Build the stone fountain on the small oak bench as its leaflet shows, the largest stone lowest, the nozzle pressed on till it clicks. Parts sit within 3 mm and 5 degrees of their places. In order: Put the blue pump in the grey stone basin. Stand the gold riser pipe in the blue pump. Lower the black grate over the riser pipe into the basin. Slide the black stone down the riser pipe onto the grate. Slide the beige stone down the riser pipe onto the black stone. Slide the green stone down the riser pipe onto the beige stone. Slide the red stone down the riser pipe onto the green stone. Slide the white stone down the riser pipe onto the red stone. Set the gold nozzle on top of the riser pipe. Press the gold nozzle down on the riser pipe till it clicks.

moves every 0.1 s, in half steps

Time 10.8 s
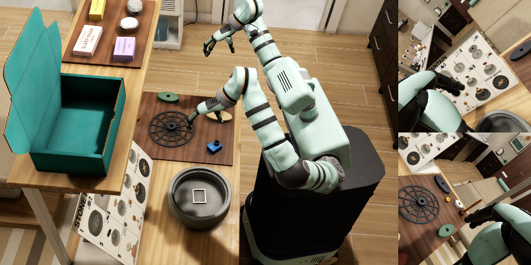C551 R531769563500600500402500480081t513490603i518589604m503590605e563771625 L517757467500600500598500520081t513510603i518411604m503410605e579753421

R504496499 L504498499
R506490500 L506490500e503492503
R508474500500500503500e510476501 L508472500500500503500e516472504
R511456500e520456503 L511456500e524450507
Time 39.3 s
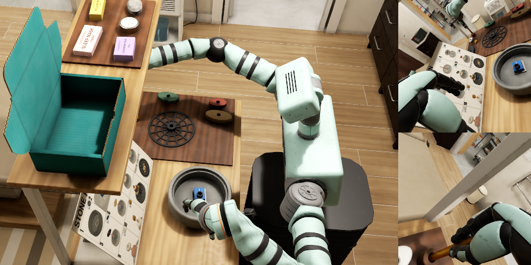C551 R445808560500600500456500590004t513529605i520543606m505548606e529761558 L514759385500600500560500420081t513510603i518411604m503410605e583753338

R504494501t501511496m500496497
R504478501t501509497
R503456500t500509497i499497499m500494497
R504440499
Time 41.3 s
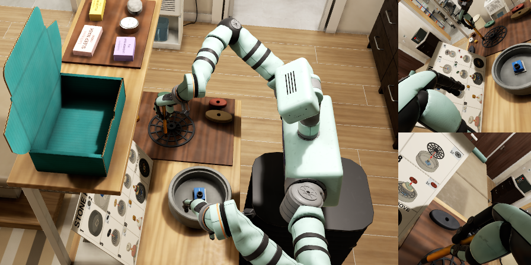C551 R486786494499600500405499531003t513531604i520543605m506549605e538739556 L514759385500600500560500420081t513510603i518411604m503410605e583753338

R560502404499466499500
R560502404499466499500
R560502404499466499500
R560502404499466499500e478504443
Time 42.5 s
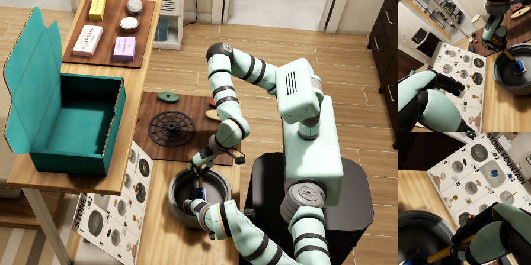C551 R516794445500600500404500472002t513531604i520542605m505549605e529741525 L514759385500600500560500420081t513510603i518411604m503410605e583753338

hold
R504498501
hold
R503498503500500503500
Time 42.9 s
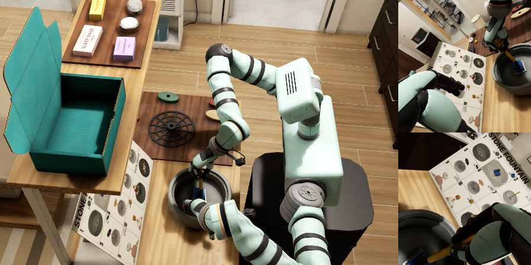C551 R516795444500600500404500472002t513531604i520542605m505549605e529741525 L514759385500600500560500420081t513510603i518411604m503410605e583753338

R504502501499500507500
R508506500497500511500
R508512500497500508500
R507516501
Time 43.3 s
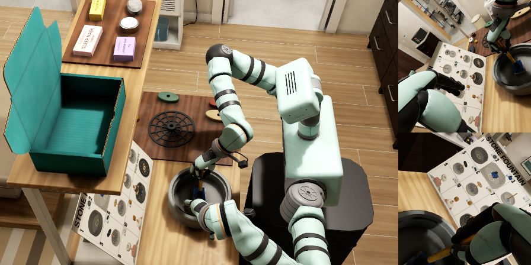C551 R517797444494600499404494472002t513531604i520542605m505549605e529741524 L514759385500600500560500420081t513510603i518411604m503410605e583753338

R504516501
R501516501
hold
R503500503
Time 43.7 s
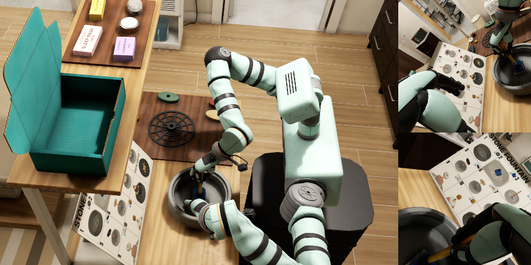C551 R517800444494600498404494472002t513531604i520542605m505549605e528743524 L514759385500600500560500420081t513510603i518411604m503410605e583753338

hold
hold
hold
Rt499507498
Rt500504499i500499499m500496498
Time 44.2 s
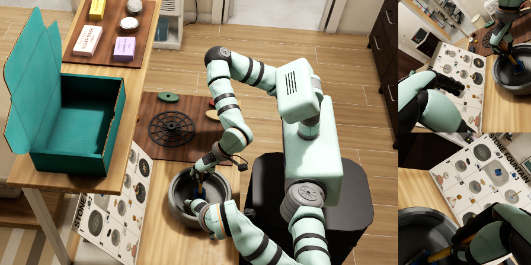C551 R517800444494600498404494472002t513531604i520542605m505549605e528743524 L514759385500600500560500420081t513510603i518411604m503410605e583753338

Rt500501500i500501500m500499500
R504498501t500499500m500501500
Rt500499500i500502500m500502500
Rt500498500i500503500m500502500
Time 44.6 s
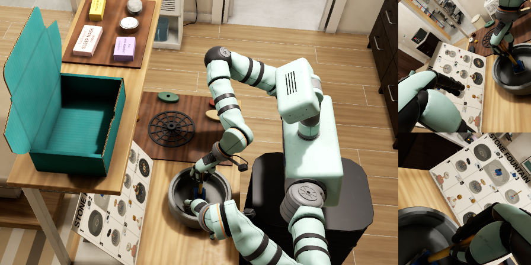C551 R517801444494600498404494472006t513529604i520544605m505551605e528743524 L514759385500600500560500420081t513510603i518411604m503410605e583753338

Rt500497500i500503500m500503500
Rt500491500i500513501m500508500
Ri500513500
Ri500511500m500505500
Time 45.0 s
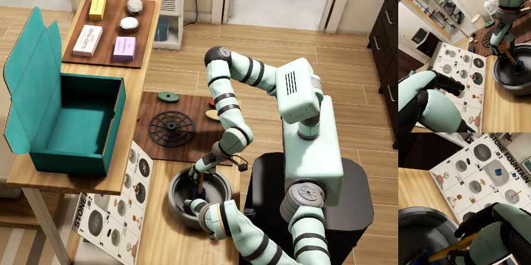C551 R517801444494600498404494472022t513522605i520555605m505558605e528743524 L514759385500600500560500420081t513510603i518411604m503410605e583753338

hold
hold
hold
R499496513
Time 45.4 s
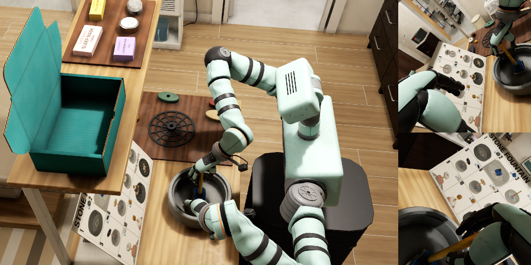C551 R517801444494600498404494472026t513520604i520558605m505559606e528743524 L514759385500600500560500420081t513510603i518411604m503410605e583753338

R494492531
R488486554
R481480575500498500500e504512578
R474484590496492499500t500495500i500506500m500505500e505536610
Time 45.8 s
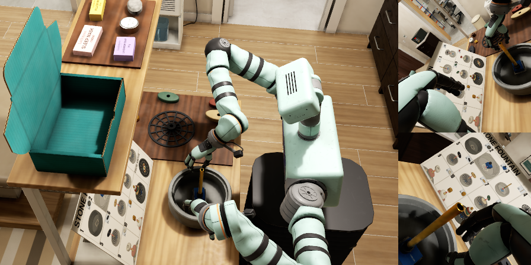C551 R513798457494600497405494470026t513520604i520558605m505559606e529744536 L514759384500600500560500420081t513510603i518411604m503410605e583753338

R466494599490482496500t500489500i500511500m500511500
R460506604486474491500
R459510606484472490500
R460514604484472490500
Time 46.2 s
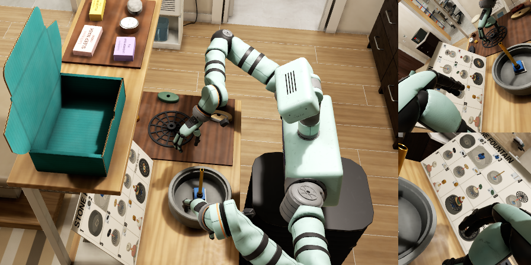C551 R504800479503599486412496453047t513510604i520569605m505569606e535759566 L514759385500600500560500420081t513510603i518411604m503410605e583753338

R461518603486470489500
R461522600486470489500
R459526600486472489500
R459530600487472487500
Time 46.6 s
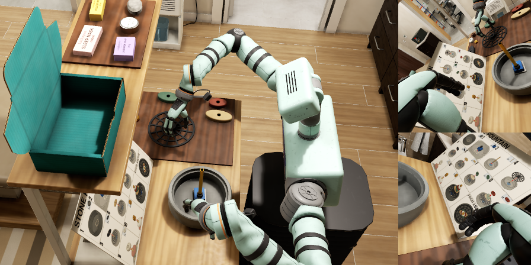C551 R495805501516596477423497436048t513509604i520569605m505570606e548771584 L514759385500600500560500420081t513510603i518411604m503410605e583753338

R460534599489470486500
R461538595490470487500
R463540590492472486500
R469536576493474487500
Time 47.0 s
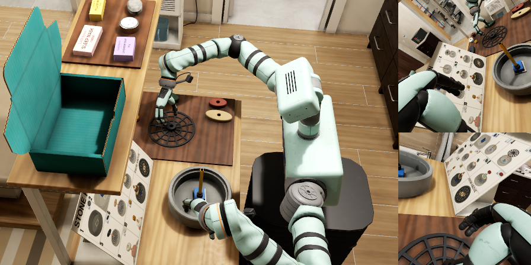C551 R486814521531591474438499421048t513509604i520569605m505570606e550781586 L514759385500600500560500420081t513510603i518411604m503410605e583753338

R479526555496480490500
R489516531499488496500
R497504511
hold
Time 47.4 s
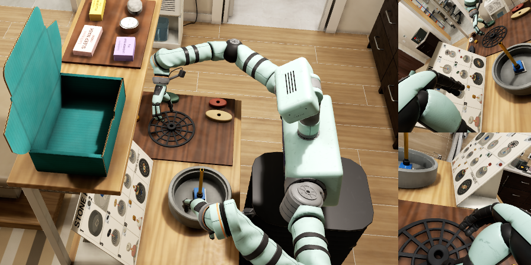C551 R483817527536590475445499417048t513509604i520569605m505570606e547784584 L514759385500600500560500420081t513510603i518411604m503410605e583753338

hold
hold
hold
R507510496501500499500
R514524492
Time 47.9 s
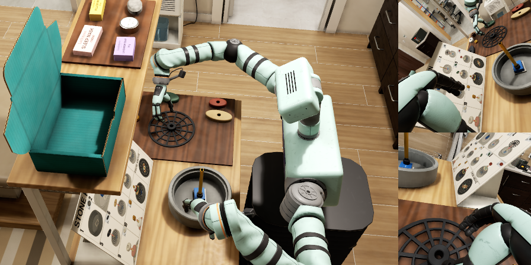C551 R484818527536590476445500417048t513509604i520569605m505570606e547784584 L514759385500600500560500420081t513510603i518411604m503410605e583753338

R520532489
R521536490
R516534493
R508528497
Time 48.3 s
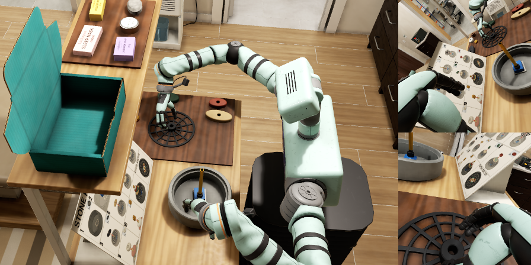C551 R487826524536590476445500417048t513509604i520569605m505570606e549788585 L514759385500600500560500420081t513510603i518411604m503410605e583753338

R504524499
R501518499
R503510500
hold
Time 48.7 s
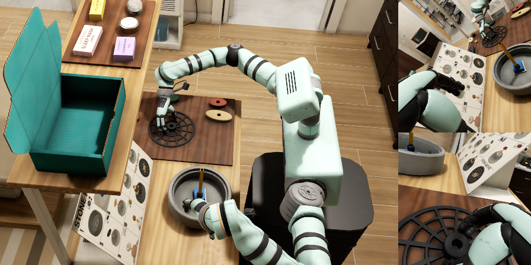C551 R488830524536590476445500417048t513509604i520569605m505569605e550790585 L514759385500600500560500420081t513510603i518411604m503410605e583753338

hold
Rt500504500i500497500m500497500
Rt500506500i500495500m500495500
Ri500495500
Rt500505500i500495500m500495500
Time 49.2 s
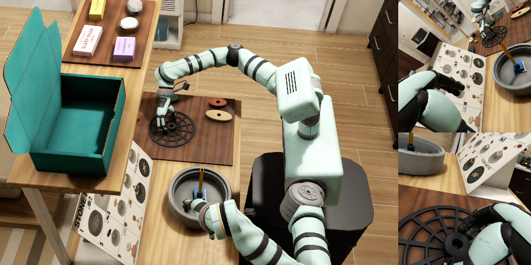C551 R488830524536590476444500417040t513513604i520565605m505567605e550790585 L514759385500600500560500420081t513510603i518411604m503410605e583753338

Rt500504500i500495500m500496500
Rt500504500i500495500m500496500
Rt500499500i500495500m500496500
Ri500495500m500496501
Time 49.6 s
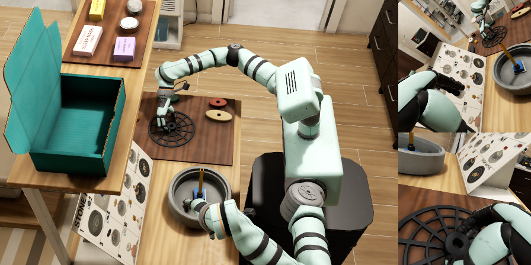C551 R488830524536590476444500417033t513516605i520561605m505562605e550790585 L514759385500600500560500420081t513510603i518411604m503410605e583753338

Ri499500500m500496501
Ri500501500m500496501
Rm500495500
Rm500497500
Rt500506499i500496499m500498499
Rt500511498i499493498m500496498
R504496501t501515497i499492498m500494497
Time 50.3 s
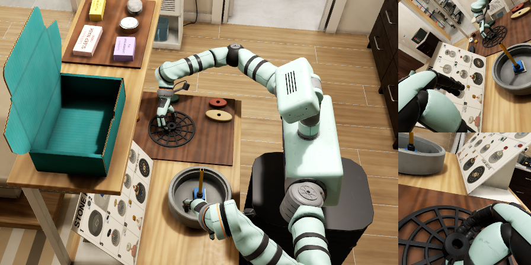C551 R488830524536590476445500417030t513516604i520559605m505558605e550790585 L514759385500600500560500420081t513510603i518411604m503410605e583753338

R501478501
R501454501m500493498
R504428496500502500500
R507406487500504500500
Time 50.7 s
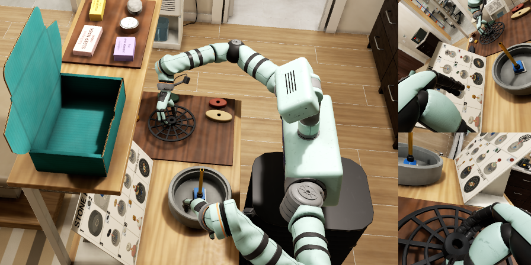C551 R488819524536590476444500417029t513516604i520559605m506558605e550786586 L514759385500600500560500420081t513510603i518411604m503410605e583753338

R511400472500508500500
R520404452499514499500
R527416434499522499500e503450500
R531428421499526501500
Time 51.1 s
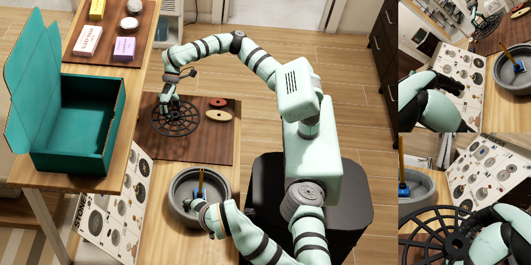C551 R492800512533590471433501425029t513516604i520559605m506558605e550775586 L514759385500600500560500420081t513510603i518411604m503410605e583753338

R533432414499528501500
R533432414499528499500
R533432414497528500500
R534436412499528501500
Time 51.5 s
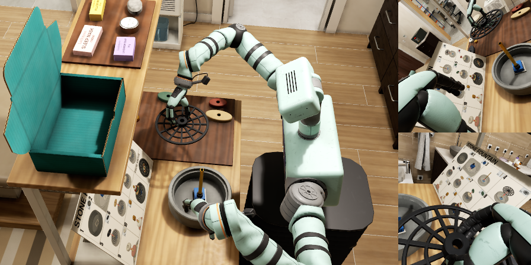C551 R499786492526590465419500441029t513516604i520559605m506558605e548765583 L514759385500600500560500420081t513510603i518411604m503410605e583753338

R534442410500528500500
R537452407500528500500
R540470401499528501500
R540486396497528500500
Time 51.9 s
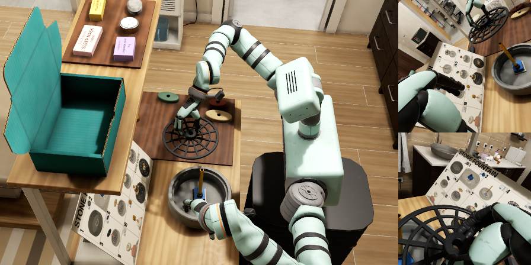C551 R507778471518590461409500460029t513516604i520559605m506558605e541752571 L514759385500600500560500420081t513510603i518411604m503410605e583753338

R540494396497528500500
R539498400499528501500
R534500415499524501500
R527502436500518500500
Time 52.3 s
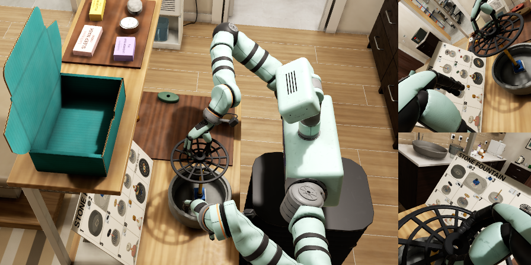C551 R514778450510590458403500478029t513516604i520559605m506558605e535740551 L514759384500600500560500420081t513510603i518411604m503410605e583753338

R519510459500512500500
R511516477499506501500
R506512492
hold
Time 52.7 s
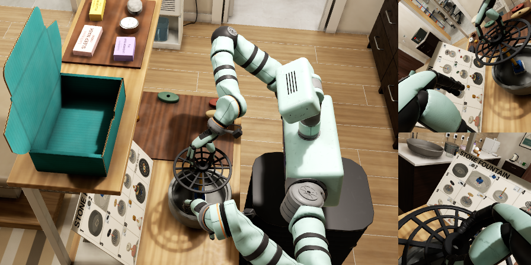C551 R516781445508590457402500482029t513516604i520559605m506558605e534738543 L514759385500600500560500420081t513510603i518411604m503410605e583753338

hold
R504496501
R504498501500502500500
R501506504
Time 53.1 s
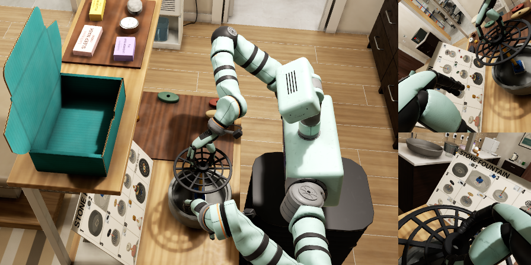C551 R516782445507590457402500482029t513516604i520559605m506558605e534738543 L514759385500600500560500420081t513510603i518411604m503410605e583753338

R499512504503502500500
R499516504
R503518503
R504528501
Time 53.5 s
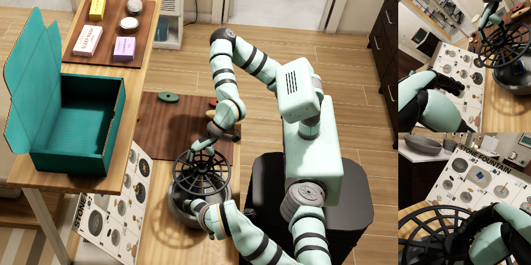C551 R516786446507591458401500483029t513516604i520559605m506558605e533739543 L514759385500600500560500420081t513510603i518411604m503410605e583753338

R504542501
R501562501
R501576501
R503582503
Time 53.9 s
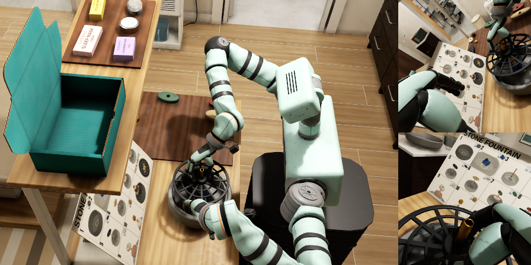C551 R516802445507591458401500483029t513516604i520559605m506558605e528747541 L514759385500600500560500420081t513510603i518411604m503410605e583753338

R503580503
R504572501
R504558501
R503540503
